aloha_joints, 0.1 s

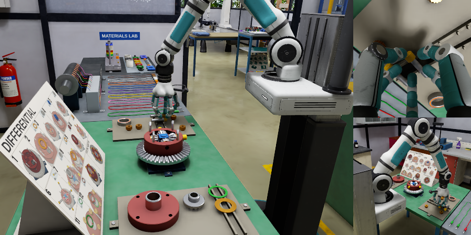R joints 15 33 115 1 32 -25, 516 -121 50, 0 1 -100, 99 16 0, 38, tips 0 -27 146, 26 -8 146, 16 22 147, -16 22 147, -25 -8 147. Torso joints 693. Base. Camera 565 1079 513, -8 -92 -37, -100 8 2
[0.265, 0.582, 2.008, 0.020, 0.557, -0.438, 0.24, 0.000, -0.027, 0.146, 0.026, -0.008, 0.146, 0.016, 0.022, 0.147, -0.016, 0.022, 0.147, -0.025, -0.008, 0.147, 0.693, 0.000, 0.000, 0.000]

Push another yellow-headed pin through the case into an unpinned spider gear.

[0.265, 0.588, 2.011, 0.013, 0.540, -0.408, 0.24, 0.000, -0.027, 0.146, 0.026, -0.008, 0.147, 0.015, 0.022, 0.147, -0.015, 0.022, 0.147, -0.026, -0.008, 0.147, 0.693, 0.000, 0.000, 0.000]
